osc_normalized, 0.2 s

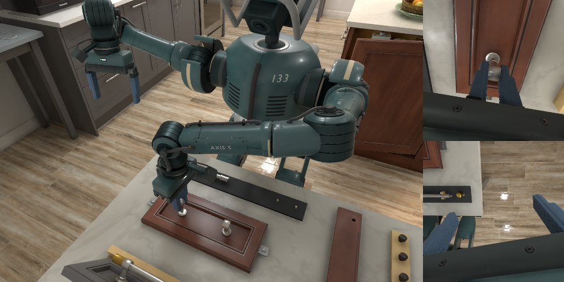R 335 -326 238, 13 4 -99, 24 -97 -1, 110. L 450 -65 59, 0 0 -100, 100 -6 0, 16. Base. Camera 785 215 627, -67 -37 -65, -47 88 -2

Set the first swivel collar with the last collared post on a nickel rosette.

[0.000, 0.000, 0.000, 0.000, 0.000, 0.000, -1.00, 0.001, 0.001, -0.036, 0.000, 0.000, 0.000, 0.84, 0.000, 0.000, 0.000]
